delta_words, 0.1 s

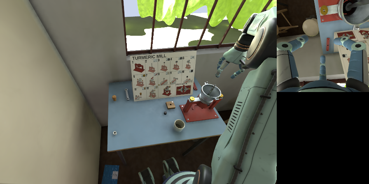R 472 448 510, -2 100 -1, -87 -1 49, 74, tips 0 -52 147, 36 20 143, -36 21 144. Base. Camera 676, 0 77 64, 100 0 0

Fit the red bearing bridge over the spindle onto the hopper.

R right 1 down 14 away 33 cw 8 tipleft 1 close 17t500510497i493496491m507496491 B500500500
